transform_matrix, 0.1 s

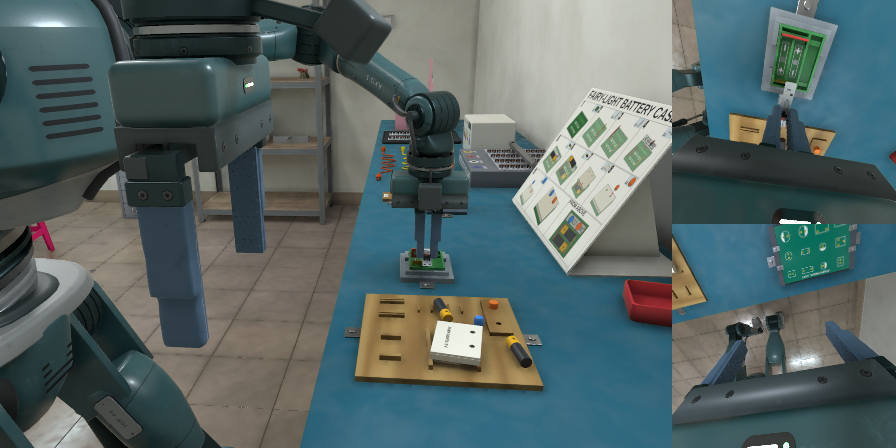R 332 -252 1046, 0 0 -100, 0 -100 0, 110. L 484 239 864, 0 0 -100, 100 -3 0, 10. Base. Camera 432 -526 1172, -11 94 -33, 99 11 -2
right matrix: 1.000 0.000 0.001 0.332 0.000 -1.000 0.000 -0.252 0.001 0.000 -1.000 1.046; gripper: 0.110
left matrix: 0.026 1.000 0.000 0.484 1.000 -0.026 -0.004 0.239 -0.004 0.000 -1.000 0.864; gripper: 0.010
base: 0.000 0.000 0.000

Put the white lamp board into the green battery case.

right matrix: 1.000 0.000 0.000 0.331 0.000 -1.000 0.000 -0.252 0.000 0.000 -1.000 1.045
left matrix: 0.016 1.000 0.002 0.497 1.000 -0.016 -0.001 0.274 -0.001 0.002 -1.000 0.858; gripper: 0.007
